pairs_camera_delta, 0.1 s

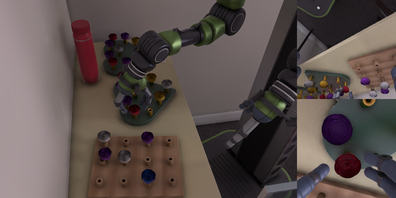R -50 28 919, 0 70 71, 91 -29 29, 50, tips 0 -34 145, 12 33 146, -12 33 146. L 249 71 744, -36 49 80, -51 61 -61, 126, tips 0 75 145, 12 -74 147, -12 -74 147. Base. Camera 744, 0 -70 -71

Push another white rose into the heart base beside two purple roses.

R: position x=-2 y=-9 z=-37 rotation rx=+0.1 ry=-0.3 rz=-0.4 grip=+1 thumb thumb_x=+0 thumb_y=+0 thumb_z=+0 index index_x=+0 index_y=+0 index_z=+0 | L: position x=+0 y=+0 z=+0 | base forward=+0 left=+0 turn_left=+0.0
